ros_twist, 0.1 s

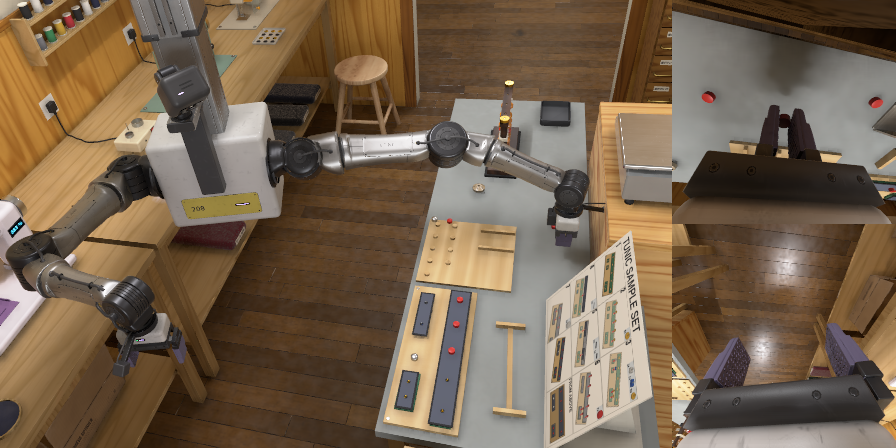R 576 -71 237, 0 0 -100, 0 -100 0, 94. L 172 901 62, 0 0 -100, 96 -27 0, 15. Base. Camera 1348 426 1243, -74 -8 -66, 1 99 -12

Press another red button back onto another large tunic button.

right_twist: {linear: {x: 0.000, y: 0.000, z: 0.000}, angular: {x: 0.00, y: 0.00, z: 0.00}}
right_gripper: {position: 0.094}
left_twist: {linear: {x: 0.092, y: -0.089, z: 0.021}, angular: {x: 0.00, y: 0.00, z: 0.00}}
left_gripper: {position: 0.009}
cmd_vel: {linear: {x: 0.000, y: 0.000}, angular: {z: 0.00}}
